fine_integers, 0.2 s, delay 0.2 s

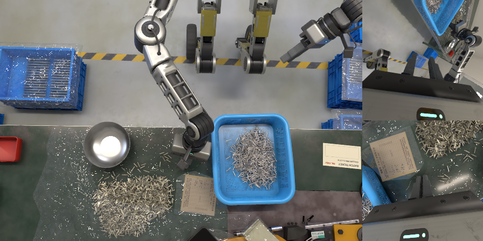R 670 -220 40, 43 -18 -89, -22 -97 9, 4. L 366 78 187, 36 -61 -71, 35 -61 71, 31. Camera 725 -230 1022, -20 0 -98, -1 100 0
67043,-21978,4034,29065,-2943,6876,420,36567,7829,18696,22876,6143,2582,3099

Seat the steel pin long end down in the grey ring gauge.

67044,-21980,3726,29066,-2944,6874,0,36566,7841,18697,22876,6143,2584,3099
